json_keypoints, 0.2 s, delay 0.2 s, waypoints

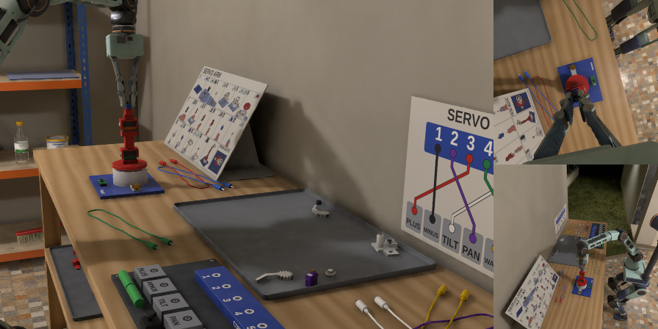R 510 274 256, -1 -16 -99, -100 4 1, 11. Base. Camera 91 -1502 540, 39 88 -25, 91 -40 1
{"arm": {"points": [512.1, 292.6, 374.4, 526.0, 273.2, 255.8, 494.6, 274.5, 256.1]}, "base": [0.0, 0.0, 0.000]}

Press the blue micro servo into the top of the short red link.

{"arm": {"points": [511.3, 293.3, 374.3, 530.5, 272.9, 255.8, 488.9, 274.2, 256.1]}, "base": [0.0, -0.4, 0.000]}
